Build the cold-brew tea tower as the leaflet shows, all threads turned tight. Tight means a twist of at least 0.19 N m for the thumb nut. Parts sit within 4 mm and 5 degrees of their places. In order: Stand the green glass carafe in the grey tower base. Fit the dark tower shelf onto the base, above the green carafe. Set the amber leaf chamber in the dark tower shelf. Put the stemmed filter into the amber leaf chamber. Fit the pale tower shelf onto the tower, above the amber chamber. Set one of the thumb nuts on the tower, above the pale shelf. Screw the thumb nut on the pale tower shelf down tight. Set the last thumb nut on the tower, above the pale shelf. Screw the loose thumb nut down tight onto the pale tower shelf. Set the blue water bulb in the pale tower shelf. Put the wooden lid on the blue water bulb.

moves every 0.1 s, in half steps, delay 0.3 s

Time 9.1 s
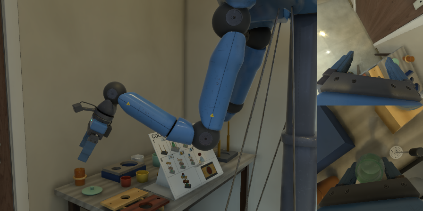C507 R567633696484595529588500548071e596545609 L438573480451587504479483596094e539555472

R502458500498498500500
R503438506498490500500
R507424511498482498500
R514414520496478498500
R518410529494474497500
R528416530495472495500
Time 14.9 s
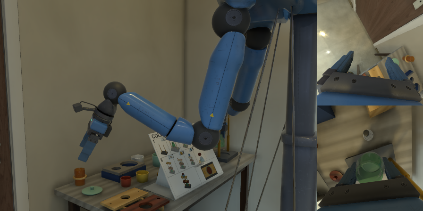C507 R598618694493600506567501574072e606543614 L438573481451587504479484596094e539555472

R504516497503498504500
hold
hold
hold
R500498498
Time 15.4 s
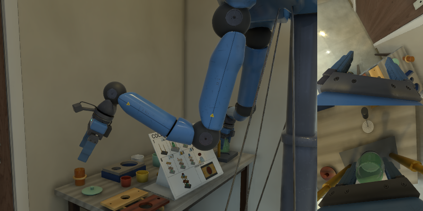C507 R603624689484598513564500577072e610549604 L438573480451587504479483596094e539555472

hold
hold
hold
R500502500
R500506498
R499508496
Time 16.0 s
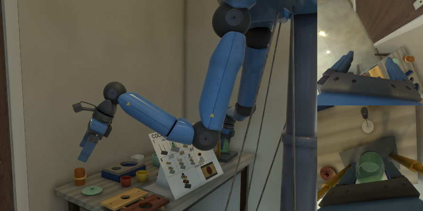C507 R603624689484598513564500577072e610548604 L438573480451587504479483596094e539555472

R499508496
R498508498
R500510498
R500510500
R500510500
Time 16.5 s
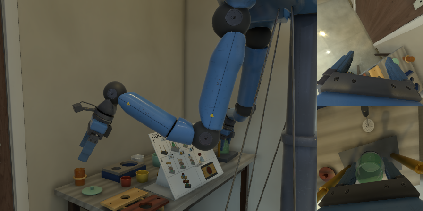C507 R603626689484598513564500577072e610548604 L438573480451587504479483596094e539555472

R500508500
R500510498
R500508500
hold
hold
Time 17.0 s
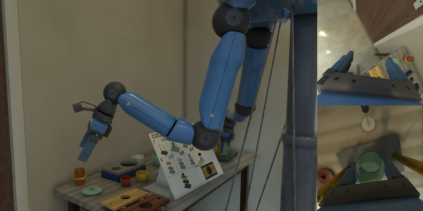C507 R603629689484598513564500577072e610548605 L438573481451587504479483596094e539555472

hold
R500500500
hold
hold
hold
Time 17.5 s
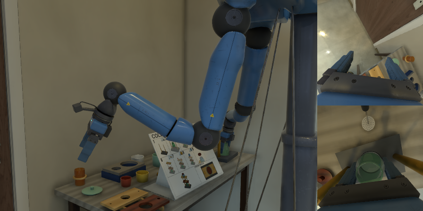C507 R603630689484598513564500577072e610548605 L438573480451587504479483596094e539555472

R500498500
hold
hold
hold
R500500500500500500511
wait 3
R500498500
R507486495 L507504505506488499500
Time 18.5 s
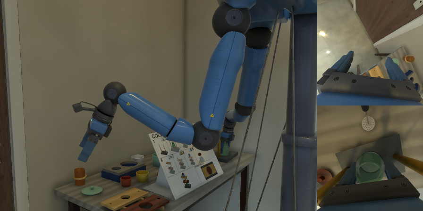C507 R603630689484598513564500577083e610548605 L438573480451587504479483596094e539555472

R516474488 L517512512515472496493
R520460482 L532522520527452493500
R523450479 L543528528536432490500
R522444473500498498500 L550534537542420489500
R518438468502498496500 L553538541544412490484
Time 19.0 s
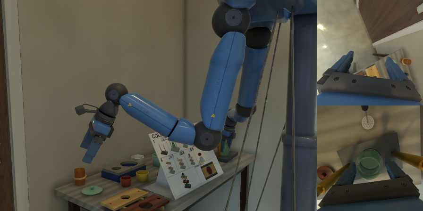C507 R605626687484598513564500577083e611549603 L440575483452588504464476590094e540556472

R503434458503496494500 L553542541544408488500
R489432446503494494500 L553544541544406488500
R474432436503492492500 L553546541542406487500
R465434431501490492500 L553546541540406487488
R455438424501488492500 L553546541540404487500
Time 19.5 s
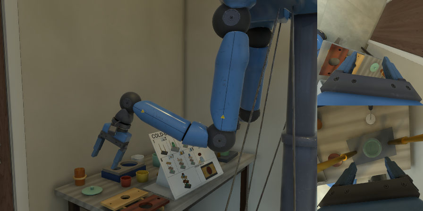C507 R609608678487598515562496578083e611553591 L454585493458591503412459522075e551557472

R448442419503486492500 L551546541538404485500
R443444414503482492500 L547544538535404482500
R439448411501480494500 L542540534531404482489
R437456409501476494500 L537536529527402481500
R436462405503472494500 L533534526525402479500
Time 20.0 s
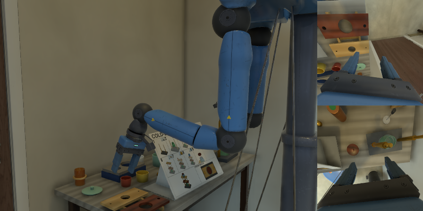C507 R597591657493598517552489584083e609557573 L469598505467594503431478431063e559557469

R434470403502468496500 L531532522521402479500
R432478400500464498500 L528532518517404478487
R434486399500460500500 L522534515511408479500
R435492397500454500500 L519536512507412479500
R433502396502450502500 L513536510504428482500
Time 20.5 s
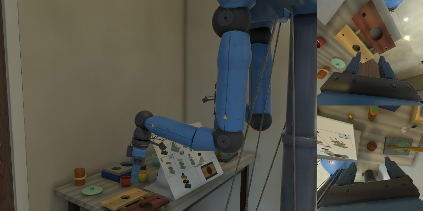C507 R580580631494598518528484595083e613557556 L479608512483599502515504401046e557557470

R433508395501446504500 L507534505502448488500
R437514393501442508500 L504526502501468494500
R437518391503440510500 L502518500501482496500
R440522389502438512500 L502508498500492498500
R442524390502436514500 L500502500
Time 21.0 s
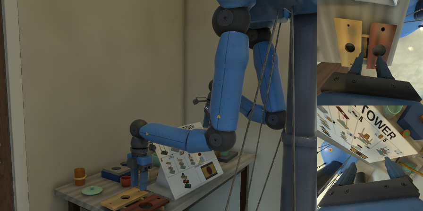C507 R562579603485598516484482597083e628554549 L482618515499600500573501432039e552557473

R449526395504438517500
R455526399504440519500
R464522417502450518500
R475516440500464514500
R486510466501480508500
